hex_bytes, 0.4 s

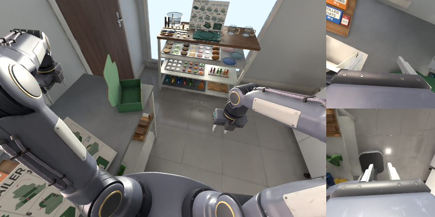R 255 522 285, 0 100 0, 99 0 -15, 40. L -464 408 409, -28 96 -1, -1 0 100, 101. Base. Head 8 52. Camera 704, 0 79 62, 100 0 0

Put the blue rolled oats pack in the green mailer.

7FE7FC7FF800800800A22AF85F8ABF8E27F44B913E800800800800800
